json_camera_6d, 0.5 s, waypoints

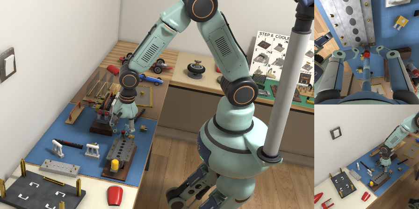R -135 109 1265, -14 84 52, -64 -48 61, 22, tips 0 -19 146, 16 9 147, -16 9 146. Base. Camera 851, 14 -84 -52
{"arm": {"position": [-0.135, 0.109, 1.265], "rotation": [-0.759, 0.246, -0.602, -0.636, -0.477, 0.607], "gripper": 0.022, "thumb": [0.000, -0.019, 0.146], "index": [0.016, 0.009, 0.147], "middle": [-0.016, 0.009, 0.146]}, "base": [0.000, 0.000, 0.000]}

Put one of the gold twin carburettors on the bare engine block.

{"arm": {"position": [-0.118, 0.082, 1.276], "rotation": [-0.794, 0.221, -0.567, -0.592, -0.496, 0.635], "gripper": 0.034, "thumb": [0.000, -0.025, 0.146], "index": [0.021, 0.012, 0.147], "middle": [-0.021, 0.012, 0.146]}, "base": [0.000, 0.000, 0.000]}
